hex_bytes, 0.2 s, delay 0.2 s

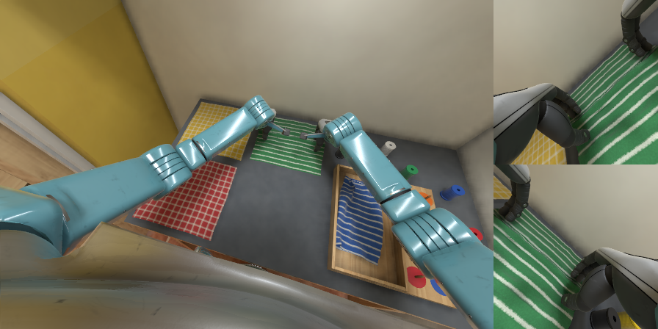R 254 562 443, 0 100 3, 28 -3 96, 37, tips 15 21 124, 21 73 125, 4 73 125. L 76 562 494, 1 100 2, -28 3 -96, 36, tips 15 -21 124, 21 -72 125, 4 -72 125. Base. Camera 1366, 0 85 53, 100 0 0

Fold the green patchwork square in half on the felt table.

7F77E98297DE7EE7FF8578008008008008008008008008007FE81581C80080080086A800800800800800800800800800800800800
